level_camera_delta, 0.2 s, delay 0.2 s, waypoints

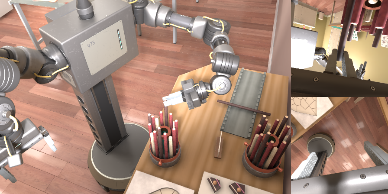R -358 565 322, 0 100 0, -70 0 -71, 110. L 11 708 635, -96 25 -10, 10 0 -100, 13. Base. Camera 1813, -7 73 68, 100 10 0

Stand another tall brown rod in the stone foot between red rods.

R500500500 L500518500500501499487 B500500500
